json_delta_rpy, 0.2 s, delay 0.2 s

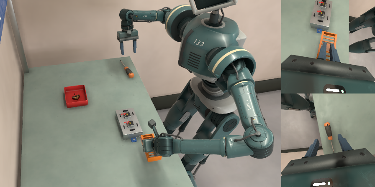R 269 -398 152, -1 20 -98, 100 3 0, 62. L 372 225 87, -7 -71 -70, -99 10 0, 13. Base. Camera 726 953 1000, -29 -72 -63, -94 34 4

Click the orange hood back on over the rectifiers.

{"left": {"position": {"x": 6.6, "y": -29.9, "z": 8.4}, "rotation": {"roll": 0.1, "pitch": -0.1, "yaw": 0.3}, "grip": 0.00}}
